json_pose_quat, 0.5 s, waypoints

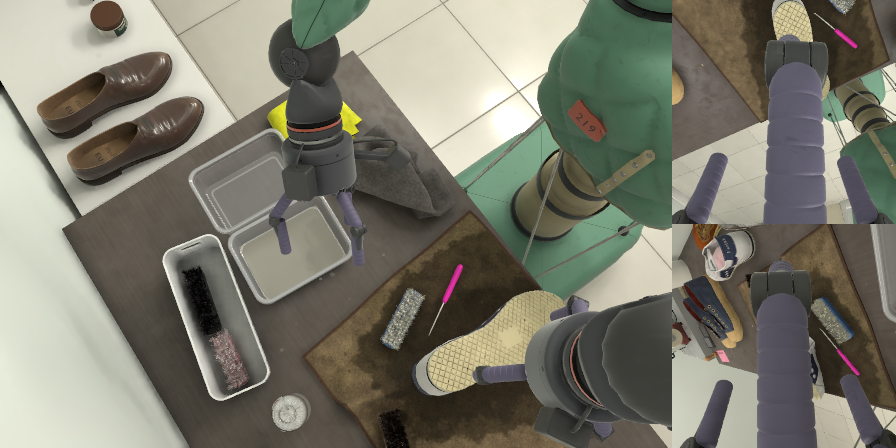R 626 -89 981, 30 64 -71, 17 -76 -62, 102. L 547 157 1107, 0 0 -100, 0 -100 0, 102. Camera 722 55 1706, -16 -22 -96, -82 57 0
{"right": {"position": [0.626, -0.089, 0.981], "rotation": [0.342, -0.923, -0.027, -0.173], "gripper": 0.102}, "left": {"position": [0.547, 0.157, 1.107], "rotation": [0.000, -1.000, 0.000, 0.000], "gripper": 0.102}}

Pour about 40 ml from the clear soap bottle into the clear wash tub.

{"right": {"position": [0.706, -0.031, 0.915], "rotation": [0.478, -0.841, -0.036, -0.250]}, "left": {"rotation": [0.000, -1.000, 0.000, 0.001]}}
